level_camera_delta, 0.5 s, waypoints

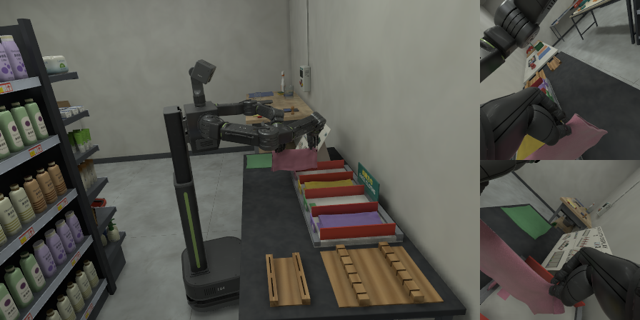R 331 572 1555, 0 100 3, 2 -3 100, 0, tips 13 26 104, 17 38 104, 3 36 104, -11 38 102, -23 40 92. L 147 572 1542, -1 100 0, 1 0 100, 1, tips 14 -26 104, 18 -40 105, 3 -39 106, -11 -38 103, -24 -40 92. Base. Camera 782, -4 37 93, 100 10 0

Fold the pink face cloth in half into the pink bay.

R500500500500500500500t504531485i498484491m502494496r500501500l500501500 L500500500500500500499t503468485i496517491m501510494r500499500l500500500 B500500500
